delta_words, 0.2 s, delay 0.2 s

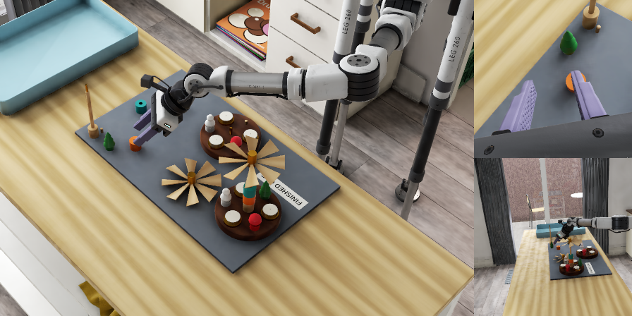R -195 1310 1273, -66 75 -5, -8 0 100, 43. Base. Camera 1400, 2 74 67, 100 -3 0

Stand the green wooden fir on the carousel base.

R left 60 down 1 away 23 cw 4
